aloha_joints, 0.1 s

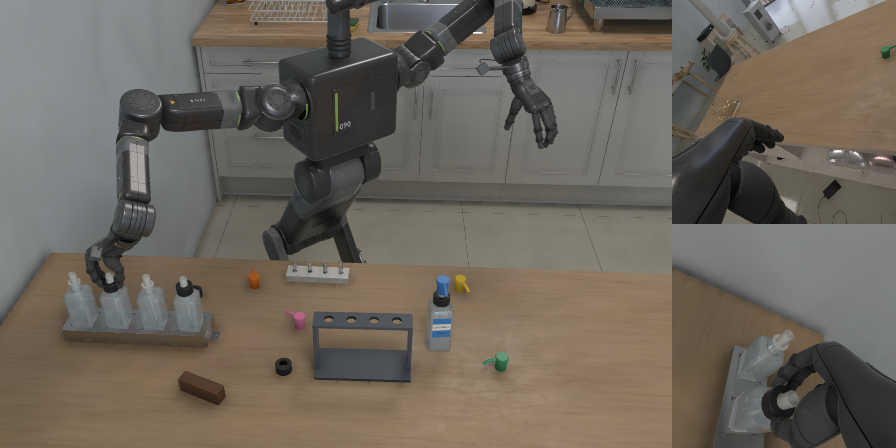R joints 46 106 -67 83 75 -95 131, 138 -741 1023, 0 0 -100, -87 -49 0, 27, tips 9 25 124, 25 66 125, 6 67 125, -10 43 56, -22 42 51. L joints -15 124 28 125 90 -55 58, 406 275 1188, 0 0 -100, -100 0 0, 96, tips 15 12 123, 21 -106 124, 4 -106 125, -13 -107 122, -28 -104 102. Torso joints 373. Base. Camera 1427 -980 2014, -68 45 -57, 57 82 -2
[-0.269, 2.160, 0.483, 2.189, 1.576, -0.954, 1.013, 1.00, 0.015, 0.012, 0.123, 0.021, -0.106, 0.124, 0.004, -0.106, 0.125, -0.013, -0.107, 0.122, -0.028, -0.104, 0.102, 0.796, 1.847, -1.171, 1.442, 1.317, -1.666, 2.292, 0.28, 0.009, 0.025, 0.124, 0.025, 0.066, 0.125, 0.006, 0.067, 0.125, -0.010, 0.043, 0.056, -0.022, 0.042, 0.051, 0.373, 0.000, 0.000, 0.000]

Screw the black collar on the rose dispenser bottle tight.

[-0.269, 2.159, 0.482, 2.189, 1.575, -0.954, 1.013, 1.00, 0.015, 0.012, 0.123, 0.021, -0.106, 0.124, 0.004, -0.106, 0.125, -0.013, -0.107, 0.122, -0.028, -0.104, 0.102, 0.797, 1.840, -1.164, 1.431, 1.327, -1.687, 2.315, 0.12, 0.028, 0.064, 0.107, 0.021, 0.046, 0.118, 0.006, 0.049, 0.116, -0.010, 0.043, 0.055, -0.021, 0.041, 0.052, 0.373, 0.000, 0.000, 0.000]
